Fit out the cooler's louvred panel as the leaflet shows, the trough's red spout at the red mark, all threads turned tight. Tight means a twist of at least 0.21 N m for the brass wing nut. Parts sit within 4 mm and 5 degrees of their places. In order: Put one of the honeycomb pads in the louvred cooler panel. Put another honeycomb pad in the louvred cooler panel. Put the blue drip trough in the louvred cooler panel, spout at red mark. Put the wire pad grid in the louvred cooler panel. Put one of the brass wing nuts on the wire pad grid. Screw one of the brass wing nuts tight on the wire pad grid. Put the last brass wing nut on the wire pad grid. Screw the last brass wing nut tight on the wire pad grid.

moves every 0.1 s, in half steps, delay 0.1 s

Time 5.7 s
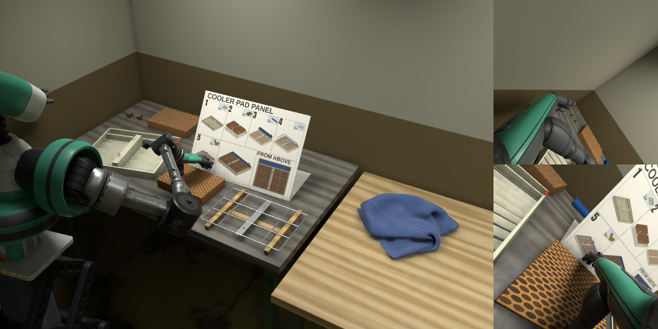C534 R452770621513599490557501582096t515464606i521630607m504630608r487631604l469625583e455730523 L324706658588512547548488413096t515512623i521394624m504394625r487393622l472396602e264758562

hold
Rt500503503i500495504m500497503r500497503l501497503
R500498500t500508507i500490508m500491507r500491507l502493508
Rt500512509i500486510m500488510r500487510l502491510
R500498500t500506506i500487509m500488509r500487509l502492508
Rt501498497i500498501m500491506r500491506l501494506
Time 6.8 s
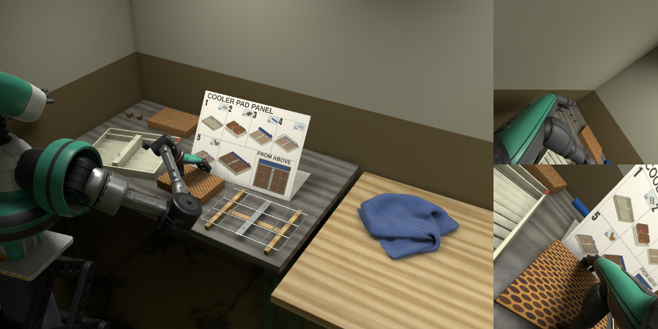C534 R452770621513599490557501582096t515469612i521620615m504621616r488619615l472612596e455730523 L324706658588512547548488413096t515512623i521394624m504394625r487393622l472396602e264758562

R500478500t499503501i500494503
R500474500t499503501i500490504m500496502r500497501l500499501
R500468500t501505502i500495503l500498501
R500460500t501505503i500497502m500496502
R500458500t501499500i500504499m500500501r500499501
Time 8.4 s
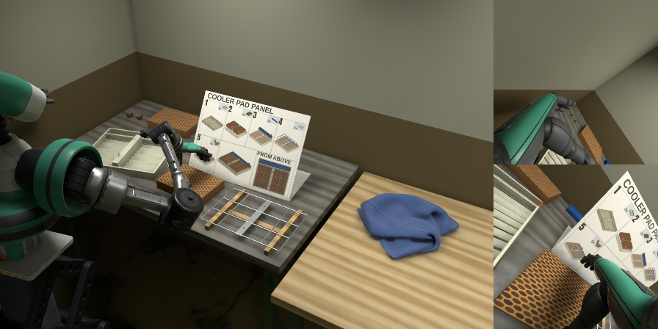C534 R452759620513599491557501582096t515469612i521626611m504624613r488625609l471620590e457727524 L324706658588512547548488413096t515512623i521394624m504394625r487393622l472396602e264758562

R497502497
R500502496m500501499l499503496
R499514497l499502497
R501528498
R500538500
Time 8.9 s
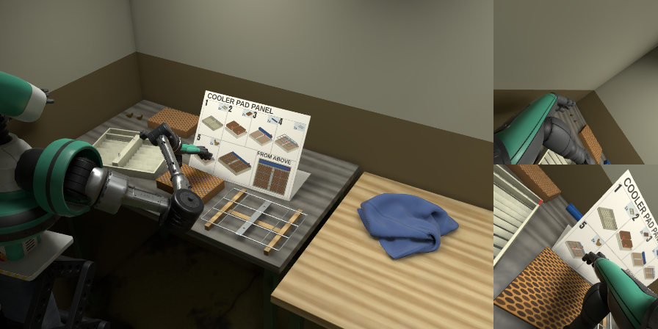C534 R451760620513599491558500582096t516464606i521630607m504630608r488631604l470624584e457727524 L324706658588512547548488413096t515512623i521394624m504394625r487393622l472396602e264758562

R500540500
R500534500502500501500l500500501
R498528499
R498516499l501500500
Rl500500499
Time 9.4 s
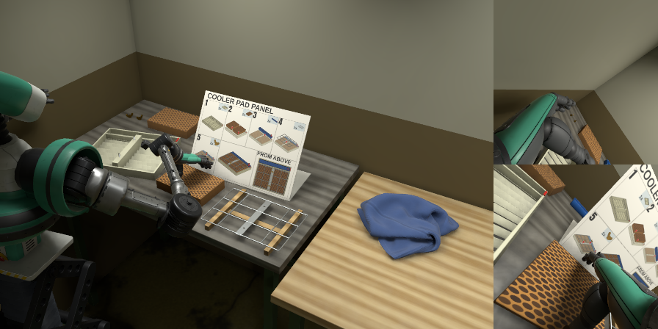C534 R451770620513599491558500582096t516464606i521630607m504630608r488631604l469625584e455730522 L324706658588512547548488413096t515512623i521394624m504394625r487393622l472396602e264758562

Rl500500499
hold
Rt500502502i500498502m500498502r500499502l500499502
Rt500507506i500493506m500493506r500493506l502495507
Rt500512510i500488510m500488510r500488510l503491511
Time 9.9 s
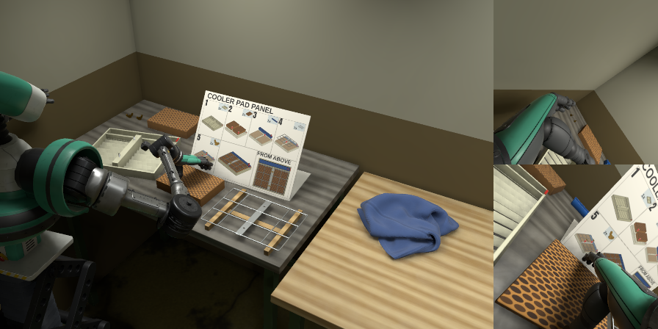C534 R451770620513599491558500582096t515464607i521629608m504629609r488630605l469624584e455730522 L324706658588512547548488413096t515512623i521394624m504394625r487393622l472396602e264758562

Rt500511508i500487509m500488509r500487510
Rt500503504i500489508m500488509r500488509l501490509
Rt500501500i500496502m500500499r500499501l500496503
R501504498t500503501i500498500r500498500
Rt500505502i500497500m500502497r500497501
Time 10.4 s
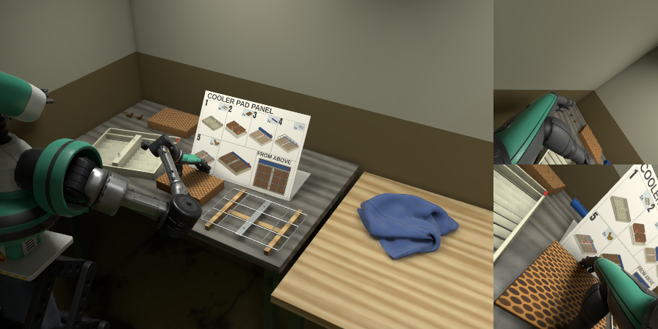C534 R451770620513599492558499582096t515468612i521619617m504618619r487618616l472612597e455730522 L324706658588512547548488413096t515512623i521394624m504394625r487393622l472396602e264758562

Rt500510506i500496502m500496502r500498501l500497503
Rt500507504
Ri500494504r500495502
Ri500492504
Rt498506503r500494502
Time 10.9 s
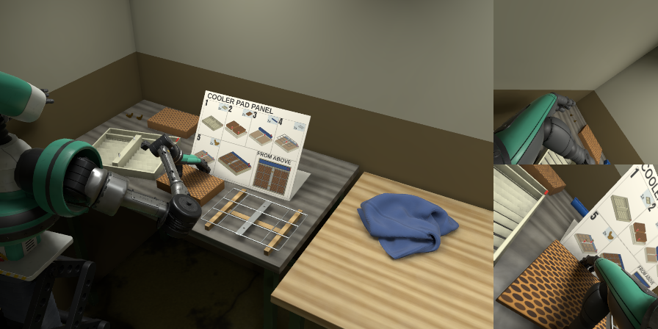C534 R451770619513599491557500582096t516473615i521621616m504620618r487619615l472609599e455730522 L324706658588512547548488413096t515512623i521394624m504394625r487393622l472396602e264758562

hold
R500500500t498507503i500491504m500494502
R500498500
R502492501t498509504i500490505r501494502
R502484501
R500478500t497510504i500489505m500493502r501493503
R498474499
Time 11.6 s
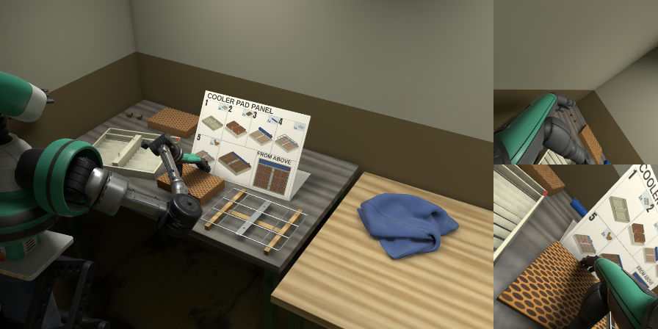C534 R452768620513599491557500582096t517474616i521620616m504619618r487618615l472609599e456729522 L325706658588512547548488413096t515512623i521394624m504394625r487393622l472396602e264758562

R500468500t496512504i500488505
R500460500m500492502r501492503
R500456500t496513505i500487505r501491503
R500454500
R500456500t496514505i500486505m500491502r501490504
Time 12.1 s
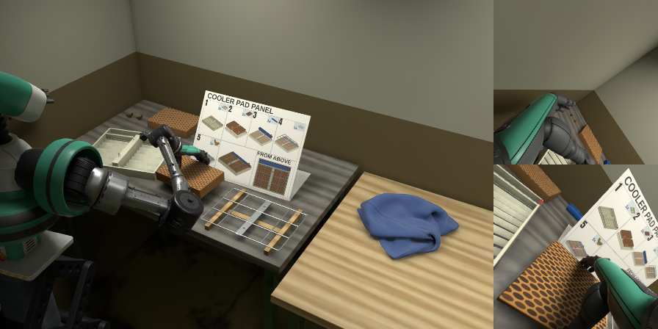C534 R451759620513599492558499582096t516475616i521620616m504619618r487618615l472609599e456727523 L325706658588512547548488413096t515512623i521394624m504394625r487393622l472396602e264758562

R500462500t496515506i501486506
R500476500t496516506m500491503
Rt496517506i500486506m500490503r501489504
Rt497519507i500485506
hold
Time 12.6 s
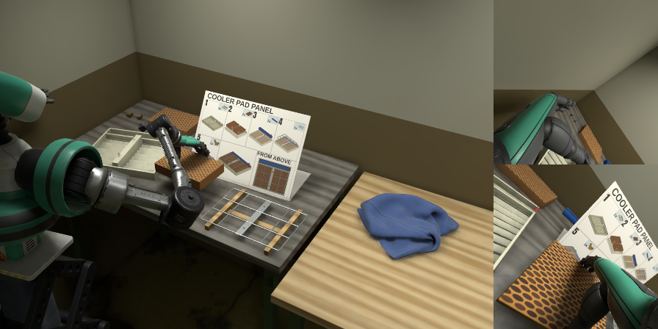C534 R451751620513599491558500582096t515474616i521619616m504618618r488618616l472609599e457726525 L324706658588512547548488413096t515512623i521394624m504394625r487393622l472396602e264758562

Rt497520507r500488504
R490496503500490500500
R479490505499480502500
R469486509499470504500
R463486513500462504500e506490500
R461488519500458504500
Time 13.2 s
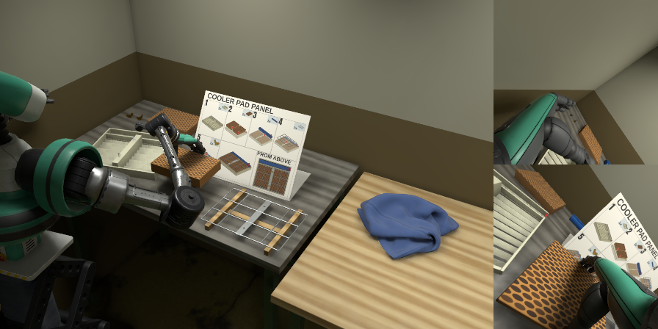C534 R447750621513599492546501589096t515474616i521619617m504618619r487617616l472609599e457725525 L324706658588512547548488413096t515512623i521394624m504394625r487393622l472396602e264758562

R460490521500458504500
R461492524502458505500m500490502r501487505
R460492525503458503500
R462492526503458503500
R461494528503456503500t496519506r501486505
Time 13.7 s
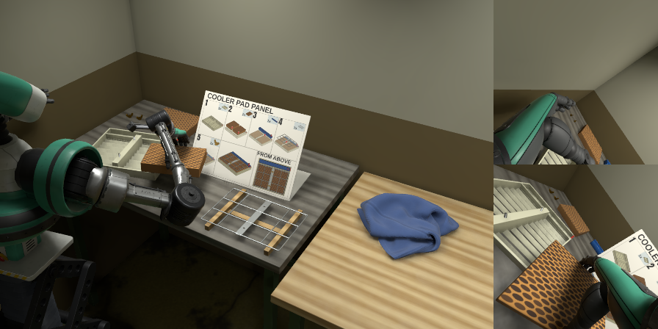C534 R437748627511599498509501600096t516474616i521619617m504618619r487617616l472609599e457724528 L324706658588512547548488413096t515512623i521394624m504394625r487393622l472396602e264758562

R463496529503456503500
R463498531503458503500
R464498533504458501500t495518506r501484505
R466500534504458501500
R467500535504458501500
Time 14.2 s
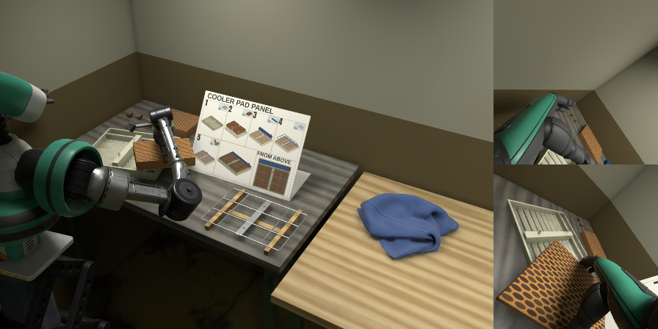C534 R427747635509600504469499595096t516474616i521619617m504618619r487617617l472609599e454725535 L324706658588512547548488413096t515512623i521394624m504394625r487393622l472396602e264758562

R467500535504458500500
R469502535505458498500
R469502535503458499500t494517506m500489503
R471502536503458499500
R471502536505458498500
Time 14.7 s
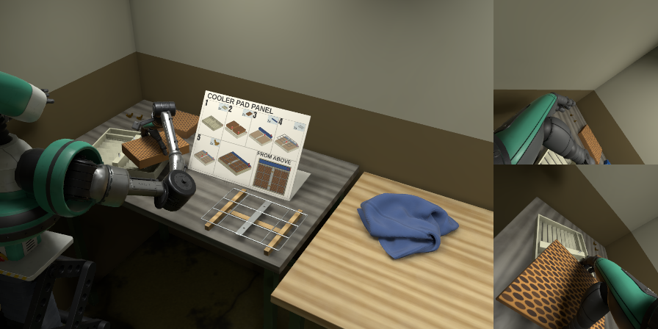C534 R418747645507599509435497576096t516474616i521619617m504618619r487617617l472609599e448725547 L324706658588512547548488413096t515512623i521394624m504394625r487393622l472396602e264758562

R471504536505458498500
R470504538504458495500
R468508539504458495500t495517505i500487505m500490502r501483505
R468512539504458495500
R471512536503464497500
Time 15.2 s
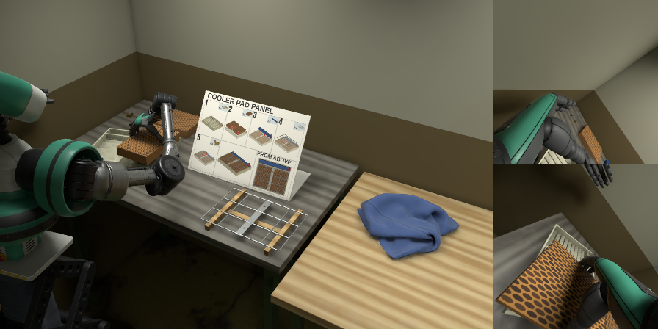C534 R410749656505599515411498545096t515474616i521618617m504617619r487616617l472609599e439721561 L325706658588512547548488413096t515512623i521394624m504394625r487393622l472396602e264758562

R476512529503474497500
R487508517501484496500
hold
hold
hold
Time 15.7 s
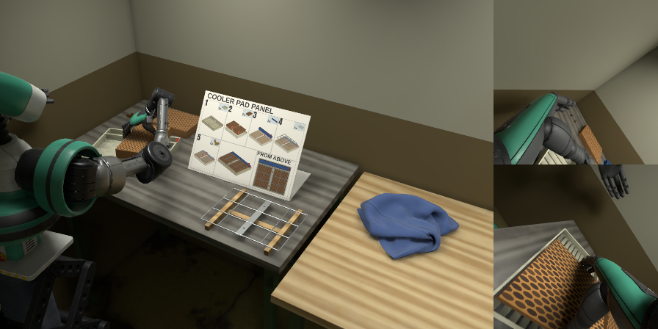C534 R406752662504598517403500525096t517475616i521619617m504618619r487616617l472609599e430716570 L324706658588512547548488413096t515512623i521394624m504394625r487393622l472396602e264758562

R510504497507502498500
R517510496511502498500t492515505m501489503
R515520495509502499500
R503528497506500500500
R494528498503500499500
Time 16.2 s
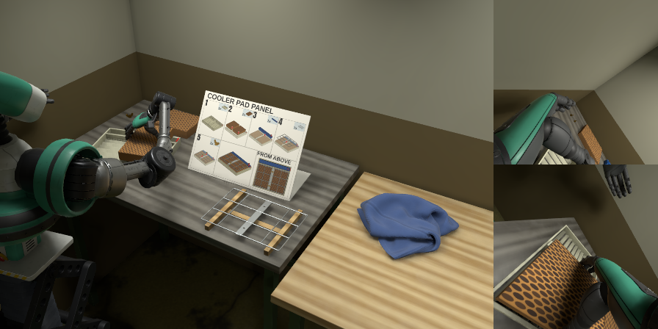C534 R408754662506597523404500526096t516474616i521619617m505618619r487616617l472609599e433720567 L324706658588512547548488413096t515512623i521394624m504394625r487393622l472396602e264758562

R491520501503500499500
R494516500
R497514497500500500500
R500510496497500501500
R499506497496500500500
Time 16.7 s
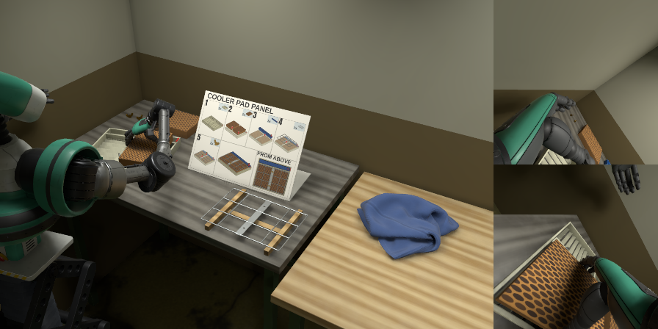C534 R407760661506597524403500526096t515474616i521618617m505618619r487616617l472609599e432723565 L324706658588512547548488413096t515512623i521394624m504394625r487393622l472396602e264758562

R500506500495500502500
R499506502495500502500
R502506501495500502500
R502506501497500503500
R503506499499500508500t494516505i501487505
